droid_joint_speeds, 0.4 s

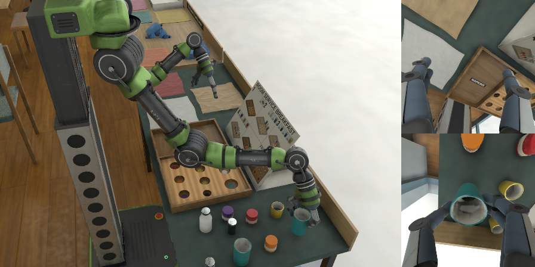R joints 23 27 71 -30 -69 -130, 613 -502 107, 1 0 -100, -35 94 0, 49, tips 0 -33 145, 12 33 146, -12 32 146. L joints 16 -1 123 40 -106 121, 448 251 192, 0 0 -100, 50 -87 0, 126, tips 0 75 145, 12 -74 147, -12 -74 147. Torso joints 701. Base. Camera 101 -1199 1135, 17 76 -63, 97 -22 -1

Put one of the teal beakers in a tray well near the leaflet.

[-0.12, -0.31, 0.65, 0.01, -0.32, -0.13, 0.73, 0.000, 0.000, 0.000, 0.000, 0.000, 0.000, 0.000, 0.000, 0.000, 0.00, 0.00, 0.00, 0.00, 0.00, 0.00, 0.00, 0.000, 0.000, 0.000, 0.000, 0.000, 0.000, 0.000, 0.000, 0.000, 0.000, 0.000, 0.000, 0.000]
